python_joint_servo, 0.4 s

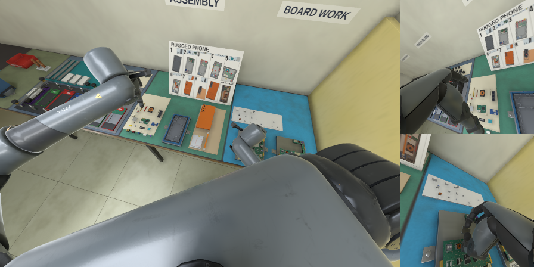R joints -34 17 -12 124 -27 -81 81, 319 -379 42, -1 0 -100, 38 -93 0, 3, tips 17 33 107, 25 59 109, 6 45 65, -13 42 58. L joints 56 52 -59 118 39 -83 74, 581 78 268, 0 0 -100, -100 0 0, 96, tips 17 13 122, 29 -106 123, 6 -107 125, -18 -107 121. Torso joints 760. Base. Camera 111 -22 676, 45 -16 -88, -34 -94 0
right.servo_j([-0.595, 0.294, -0.207, 2.172, -0.463, -1.419, 1.409])
right.gripper.move(0.003)
right.move_thumb(0.017, 0.033, 0.107)
right.move_index(0.025, 0.059, 0.109)
right.move_middle(0.006, 0.045, 0.065)
right.move_ring(-0.013, 0.042, 0.058)
left.servo_j([0.971, 0.903, -1.031, 2.063, 0.674, -1.456, 1.291])
left.gripper.move(0.096)
left.move_thumb(0.017, 0.013, 0.122)
left.move_index(0.029, -0.106, 0.123)
left.move_middle(0.006, -0.107, 0.125)
left.move_ring(-0.018, -0.107, 0.121)
torso.move(0.760)
base.move(0.000, 0.000, 0.000)

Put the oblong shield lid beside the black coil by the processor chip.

right.servo_j([-0.846, 0.437, -0.366, 2.298, -0.539, -1.129, 1.321])
right.gripper.move(0.000)
right.move_thumb(0.018, 0.036, 0.106)
right.move_index(0.025, 0.056, 0.107)
right.move_ring(-0.013, 0.041, 0.058)
left.servo_j([0.972, 0.902, -1.031, 2.060, 0.675, -1.455, 1.290])
